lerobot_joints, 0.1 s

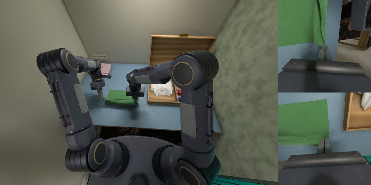R joints -40 51 -4 94 -17 49 48, 415 63 85, 0 0 -100, 3 -100 0, 2. L joints 6 46 -15 81 -9 85 -100, 411 309 82, -57 -14 -81, -82 5 57, 1. Torso joints 465. Base. Head 5 55. Camera 44 8 708, 57 5 -82, 9 -100 0
{"right_j1.pos": -39.5, "right_j2.pos": 50.8, "right_j3.pos": -3.7, "right_j4.pos": 93.9, "right_j5.pos": -17.1, "right_j6.pos": 48.9, "right_j7.pos": 47.9, "right_grip.pos": 2, "left_j1.pos": 5.7, "left_j2.pos": 46.1, "left_j3.pos": -14.7, "left_j4.pos": 80.8, "left_j5.pos": -8.7, "left_j6.pos": 84.8, "left_j7.pos": -100.0, "left_grip.pos": 1, "t1.pos": 465.1, "forward.pos": 0.0, "left.pos": 0.0, "turn_left.pos": 0.0, "pan.pos": 5.0, "tilt.pos": 55.1}

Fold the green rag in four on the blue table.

{"right_j1.pos": -38.3, "right_j2.pos": 53.8, "right_j3.pos": -4.1, "right_j4.pos": 92.6, "right_j5.pos": -17.5, "right_j6.pos": 46.8, "right_j7.pos": 47.3, "right_grip.pos": 0, "left_j1.pos": 6.8, "left_j2.pos": 49.5, "left_j3.pos": -14.3, "left_j4.pos": 78.1, "left_j5.pos": -8.5, "left_j6.pos": 83.9, "left_j7.pos": -100.2, "left_grip.pos": 1, "t1.pos": 465.2, "forward.pos": 0.0, "left.pos": 0.0, "turn_left.pos": 0.0, "pan.pos": 4.9, "tilt.pos": 55.1}
